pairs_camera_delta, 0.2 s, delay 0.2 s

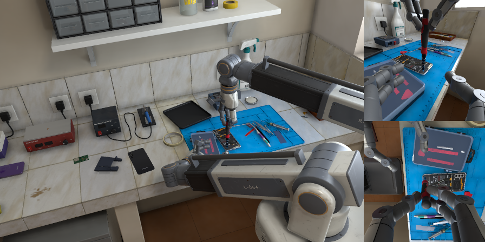R 178 8 1253, 7 81 59, -33 -54 78, 6, tips 0 -13 145, 12 12 146, -12 9 147. L 130 108 1253, 66 -29 69, 75 35 -56, 69, tips 0 44 145, 12 -42 147, -12 -43 147. Camera 896, -7 -81 -59

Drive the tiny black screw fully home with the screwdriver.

R: position x=-2 y=+4 z=-3 rotation rx=+4.0 ry=+44.9 rz=+32.7 grip=-6 thumb thumb_x=+0 thumb_y=+8 thumb_z=-3 index index_x=+0 index_y=-8 index_z=-3 middle middle_x=+0 middle_y=-4 middle_z=-1 | L: position x=+0 y=+0 z=+0 grip=+1 thumb thumb_x=+0 thumb_y=+0 thumb_z=+0 index index_x=+0 index_y=+0 index_z=+0 middle middle_x=+0 middle_y=+0 middle_z=+0
